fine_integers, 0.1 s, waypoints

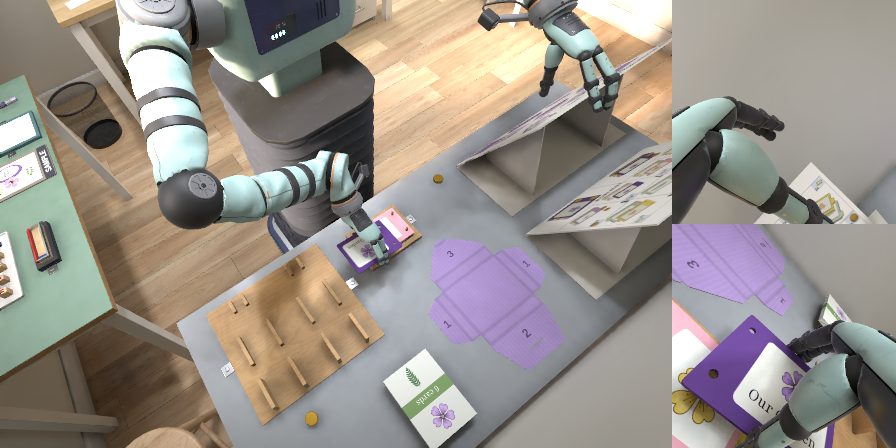R 408 -81 56, 7 -1 -100, 100 0 7, 81, tips 13 -13 103, 18 89 104, 3 83 105. L 525 210 390, 43 -6 -90, -89 14 -43, 81, tips 13 10 103, 18 -89 104, 3 -89 105. Base. Camera 714 -304 819, -45 22 -86, 57 82 -9
40827,-8056,5551,21887,21802,647,8060,1294,-1259,10252,1787,8948,10397,349,8287,10484,52456,21010,39007,-18311,21296,-4829,8060,1270,1027,10333,1784,-8898,10428,341,-8947,10526,0,0,0

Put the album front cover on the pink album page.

38906,-5196,4850,21881,21818,655,7153,1278,-888,10337,1783,8855,10431,357,8042,10500,52487,20964,39030,-18348,21299,-4842,8060,1268,1025,10334,1784,-8896,10429,341,-8945,10527,65,93,7
